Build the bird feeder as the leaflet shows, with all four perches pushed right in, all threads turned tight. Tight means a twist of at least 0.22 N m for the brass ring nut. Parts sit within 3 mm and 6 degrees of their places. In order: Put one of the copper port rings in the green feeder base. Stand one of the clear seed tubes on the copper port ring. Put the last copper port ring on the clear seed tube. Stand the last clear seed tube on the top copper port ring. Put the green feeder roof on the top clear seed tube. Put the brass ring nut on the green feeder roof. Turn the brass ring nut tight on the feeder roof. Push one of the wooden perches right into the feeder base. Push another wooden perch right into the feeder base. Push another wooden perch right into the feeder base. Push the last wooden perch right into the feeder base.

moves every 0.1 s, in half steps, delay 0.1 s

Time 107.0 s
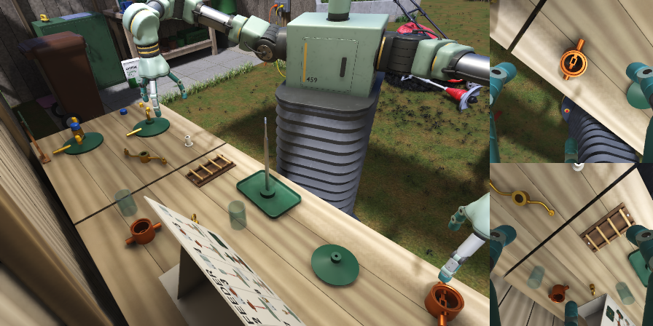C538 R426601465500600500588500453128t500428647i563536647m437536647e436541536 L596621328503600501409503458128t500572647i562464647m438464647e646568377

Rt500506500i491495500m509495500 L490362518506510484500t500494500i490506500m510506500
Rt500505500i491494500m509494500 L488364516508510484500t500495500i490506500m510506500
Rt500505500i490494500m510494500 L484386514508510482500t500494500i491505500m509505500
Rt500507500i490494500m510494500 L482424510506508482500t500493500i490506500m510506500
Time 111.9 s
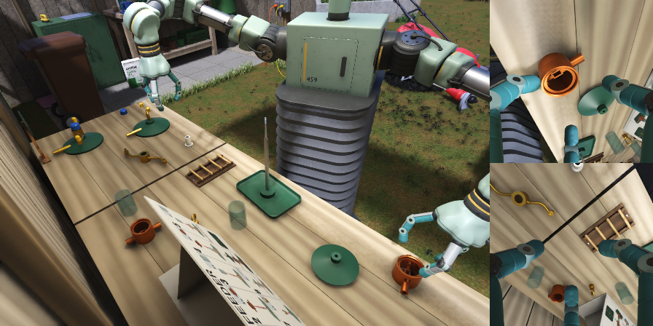C538 R426601466500600500588500453069t500457646i537521646m463521646e436541536 L587645343460591498463481409078t500547646i541476646m459476646e666591389

L500500502
hold
hold
hold
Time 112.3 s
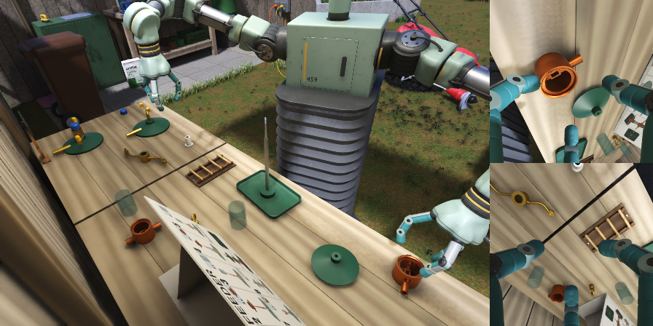C538 R426601466500600500588500453069t500457646i537521646m463521646e436541536 L587645344456590493469478408078t500547646i541476646m459476646e668591391

hold
hold
L502498504
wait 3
L502520506
L504544512
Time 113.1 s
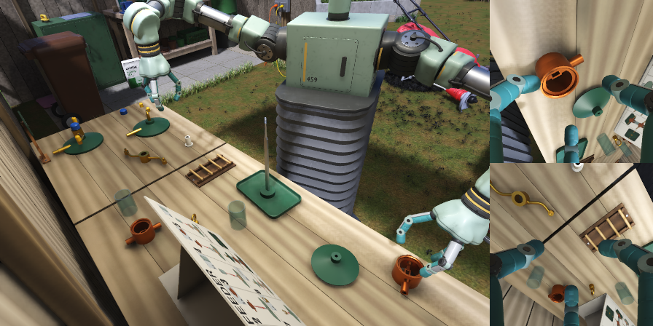C538 R426601466500600500588500453069t500457646i537521646m463521646e436541536 L587646344456590493469478408078t500547646i541476646m459476646e668591391

L504564512
L502566510
L502556506
L500544504
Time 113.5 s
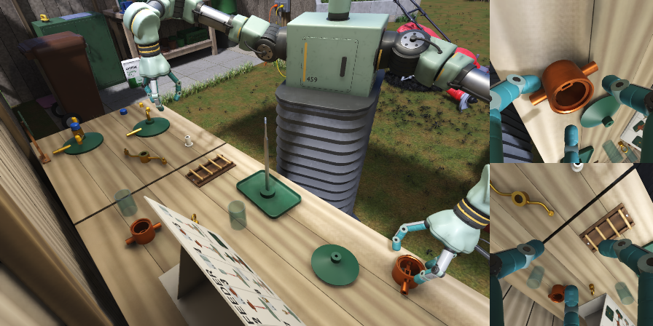C538 R426601466500600500588500453069t500457646i537521646m463521646e436541536 L587656345456590494469478408078t500547646i541476646m459476646e669595392

L500526502
hold
hold
Lt500496500i496502500m503502500
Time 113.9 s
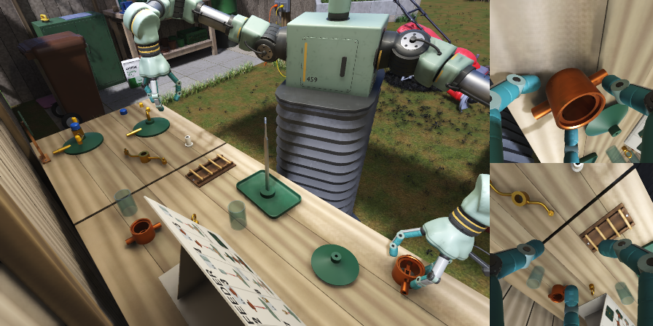C538 R426601466500600500588500453069t500457646i537521646m463521646e436541536 L587661345456590494469478408078t500547646i541476646m459476646e668597392

Lt500495500m504503500
Lt500495500i496503500
Lt500495500i496503500m504502500
Lt500495500i496502500m504502500
Lt500499500i496502500m504502500
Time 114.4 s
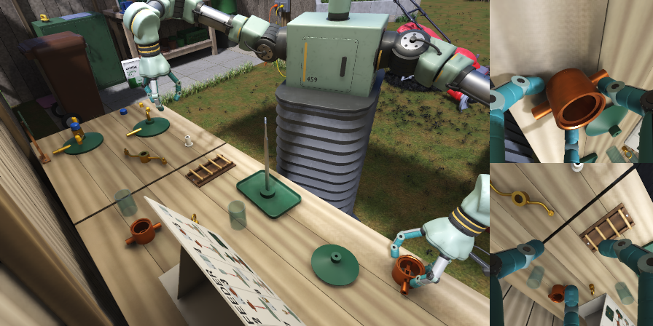C538 R426601466500600500588500453069t500457646i537521646m463521646e436541536 L587661345456590493469478408067t500541646i536479646m463479646e668597392

Lt500502500i496502500m504502500
Li496502500m499500500
Li496502500
Li496502500
Li496502500
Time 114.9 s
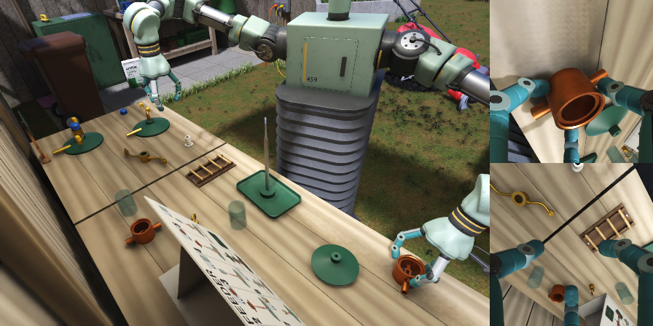C538 R426601466500600500588500453069t500457646i537521646m463521646e436541536 L587661345456590494469478408062t500541646i530482646m465480646e668597392

Li501500500
Lt500494499i494504498m508504499
Lt500487497i487508495m516509496
Lt500484496i481511493m520511494
Li483510493m518511494
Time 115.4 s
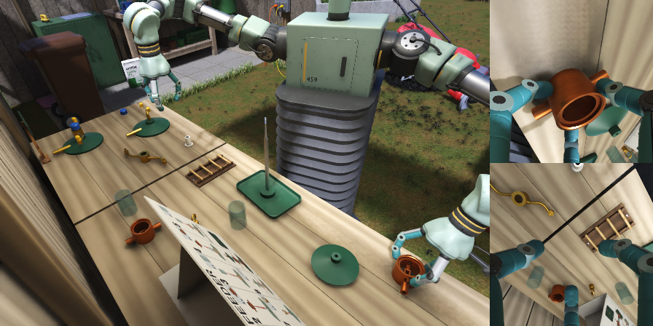C538 R426601466500600500588500453069t500457646i537521646m463521646e436541536 L587661345456590494469478408056t500539646i527484646m467481646e668597392

hold
Li485509494
Lm518511494
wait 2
L498462506500502500500
L492426514500504500500
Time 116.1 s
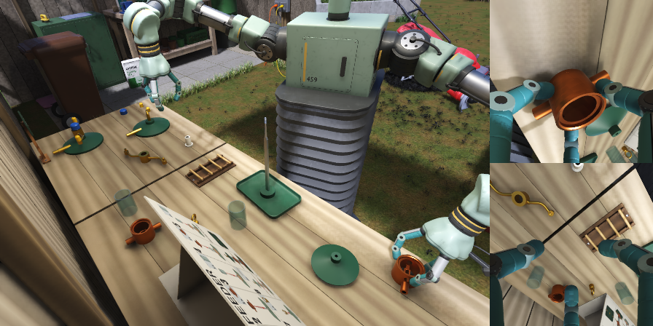C538 R426601466500600500588500453069t500457646i537521646m463521646e436541536 L587660345457590494469478408055t500539646i526485645m467481646e668597392

L474398530498508500500
L457392550498510500500i486507495m517513494
L443396563500512500500
L439398571500512500500
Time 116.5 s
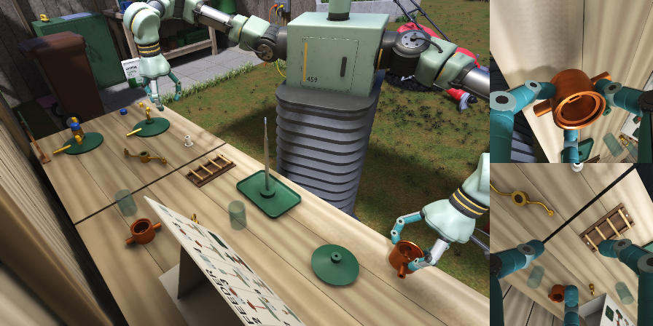C538 R427601465500600500588500453069t500457646i537521646m463521646e436541536 L584647349457590495465478409053t500538646i525486645m468481646e668593391

L435404573500514500500
L433406575500514500500
L431410577500514500500
L431410579502514500500i486506494m516514493
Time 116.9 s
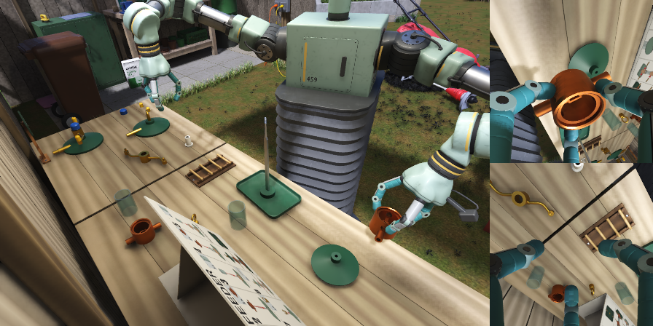C538 R426601466500600500588500453069t500457646i537521646m463521646e436541536 L573631361457590497459477412053t500538646i525486645m468481646e664588387

L431412581502514500500
L429414581500514500500
L429416583500512500500
L427418583500512500500
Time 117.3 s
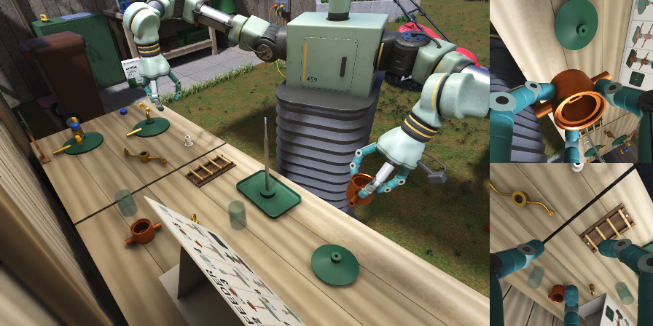C538 R426601466500600500588500453069t500457646i537521646m463521646e436541536 L561616374457590501452478415053t500539646i524486645m467482646e653584381

L427420583500514500500
L427420583500514500500
L427422585500514500500t500485496i488507495
L425424587502514500500
